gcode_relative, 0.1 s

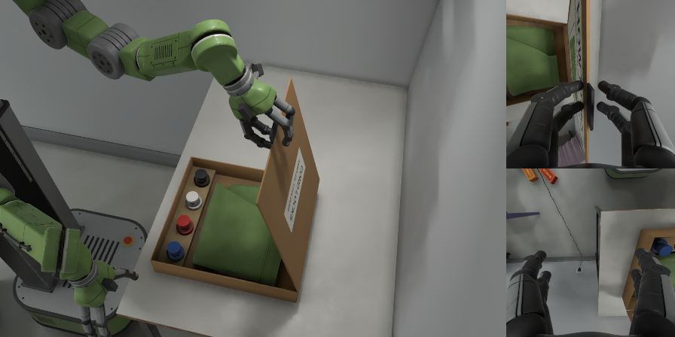R 463 -350 179, 17 0 -99, 1 100 0, 126, tips 18 -74 146, 18 74 147, -18 74 147, -18 -74 147. L 759 -5 444, 53 -1 -85, 85 -1 53, 21, tips 19 18 147, 18 -18 147, -18 -18 146, -18 18 146. Base. Camera 856 -662 1220, -14 58 -80, 97 23 0

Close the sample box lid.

T1 G91 G1 X-0.8 Y0.0 Z0.4
T2 G91 G1 X-1.1 Y0.1 Z0.6 A0.0 B-0.2 C0.0 S20.9
M100 (base) -0.5 -0.1 0.0
